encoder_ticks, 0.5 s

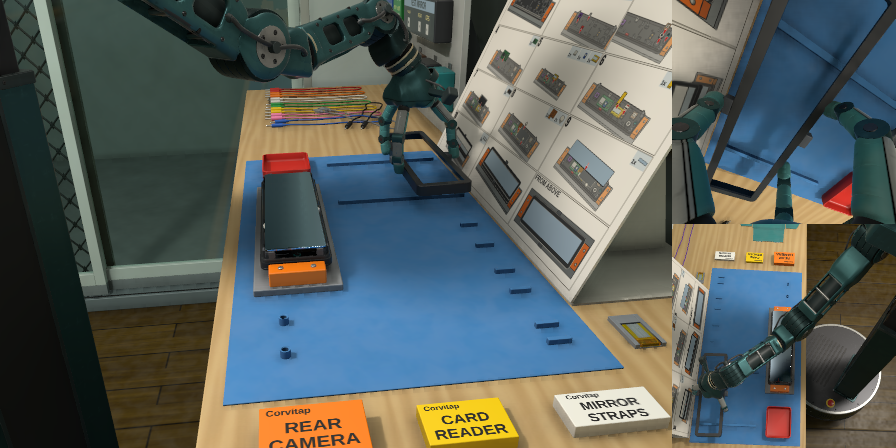R joints -73 48 51 -28 -70 -134, 303 555 48, 0 1 -100, -87 -50 0, 118, tips 0 -82 151, 50 29 155, -54 31 154. Torso joints 639. Base. Camera 594 -423 370, -37 83 -41, 92 40 -2
1220,2600,2627,1734,1254,519,118,0,-82,151,50,29,155,-54,31,154,639,0,0,2048

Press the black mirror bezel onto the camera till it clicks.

1216,2475,2987,1752,1041,414,103,0,-48,155,43,12,153,-41,10,153,639,0,0,2048
